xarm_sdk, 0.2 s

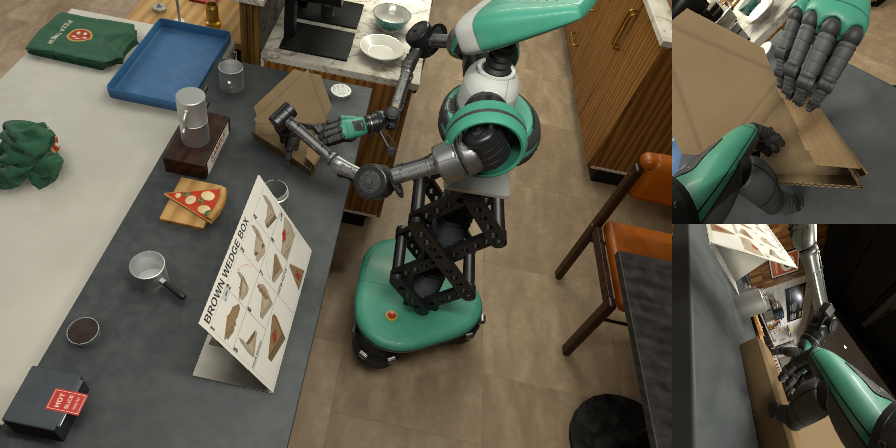R 434 -34 934, 77 2 -64, 45 69 56, 31, tips 18 24 124, 21 70 126, 4 70 125, -12 71 122, -28 73 109. L 535 21 904, 1 16 -99, 3 99 16, 72, tips 15 -4 124, 19 -93 125, 4 -90 125, -12 -90 122, -28 -92 108. Base. Camera 299 1255 2096, 3 -64 -77, -98 -17 10
right.set_servo_cartesian([434.3, -34.3, 934.1, 138.8, 31.6, 122.1])
right.set_gripper_position(278)
right.move_thumb(17.9, 23.6, 124.5)
right.move_index(20.7, 70.4, 125.6)
right.move_middle(3.8, 69.5, 125.4)
right.move_ring(-12.3, 70.7, 121.7)
right.move_little(-27.5, 72.9, 109.4)
left.set_servo_cartesian([535.0, 21.4, 904.3, 170.8, 0.3, 178.4])
left.set_gripper_position(640)
left.move_thumb(14.6, -4.4, 124.3)
left.move_index(19.3, -93.4, 125.3)
left.move_middle(4.1, -89.9, 125.4)
left.move_ring(-12.4, -90.3, 121.8)
left.move_little(-27.7, -91.7, 108.2)
base.move(0.0, 0.0, 0.0)

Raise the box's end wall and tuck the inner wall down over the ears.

right.set_servo_cartesian([439.2, -36.1, 932.7, 141.9, 26.2, 116.1])
right.set_gripper_position(267)
right.move_thumb(16.6, 24.5, 124.0)
right.move_index(20.6, 70.8, 125.4)
right.move_middle(3.8, 69.7, 125.5)
right.move_little(-27.6, 72.7, 109.4)
left.set_servo_cartesian([532.3, 27.1, 888.5, 168.0, -0.5, 178.0])
left.set_gripper_position(606)
left.move_thumb(14.8, -5.0, 124.7)
left.move_index(23.3, -82.4, 126.4)
left.move_middle(3.9, -92.8, 125.9)
left.move_ring(-12.4, -90.5, 121.8)
left.move_little(-27.6, -91.4, 108.3)
